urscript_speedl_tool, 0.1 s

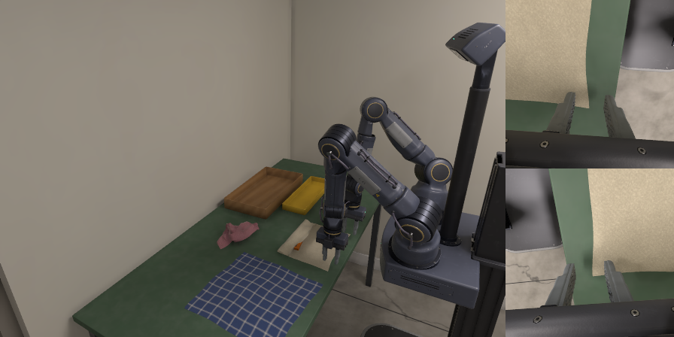R 394 881 1302, 0 100 0, -84 0 54, 36. L 272 881 1110, 0 100 0, 84 0 -54, 36. Base. Camera 922, -1 40 92, 100 4 0

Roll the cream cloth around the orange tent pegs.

speedl(in_tool([0.004, 0.023, 0.033, -0.06, 0.00, 0.00]), a=5) # right
rq_move(172) # right
speedl(in_tool([-0.002, -0.021, 0.040, 0.12, 0.00, 0.00]), a=5) # left
rq_move(172) # left
set_base([0.000, 0.000, 0.00])
